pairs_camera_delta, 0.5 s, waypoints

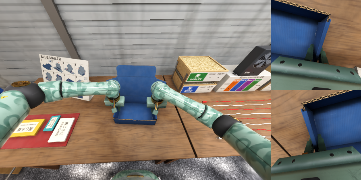R 124 135 601, 2 65 76, -100 -2 4, 14. L -122 130 608, -1 67 74, -100 -5 2, 17. Base. Head 0 46. Camera 567, 0 -69 -72

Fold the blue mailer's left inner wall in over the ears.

R: position x=+8 y=+6 z=+1 rotation rx=+18.2 ry=+5.7 rz=-8.9 grip=+15 | L: position x=-8 y=+6 z=+1 rotation rx=+19.1 ry=-4.3 rz=+7.2 grip=+13 | base forward=+0 left=+0 turn_left=+0.0
